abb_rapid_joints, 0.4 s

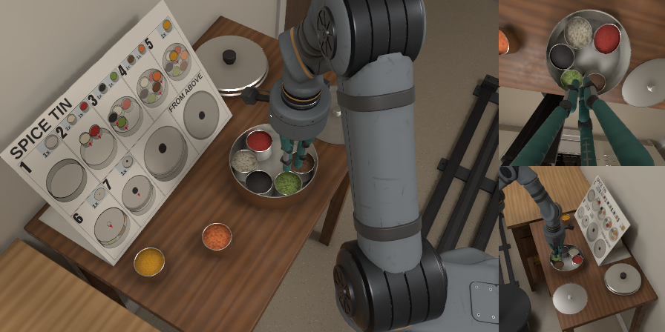R joints -22 67 34 115 -9 36 73, 445 -184 85, 0 0 -100, 79 -61 0, 12. Torso joints 805. Camera 240 318 914, 27 -46 -85, -86 -52 0
MoveAbsJ [-22.1,67.5,33.9,114.9,-9.0,36.0,72.7], vmax, fine, tool0;
g_MoveTo 11.6;
Set_torso [805.4];

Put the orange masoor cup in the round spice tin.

MoveAbsJ [-33.2,64.4,31.9,118.1,-8.8,34.7,87.3], vmax, fine, tool0;
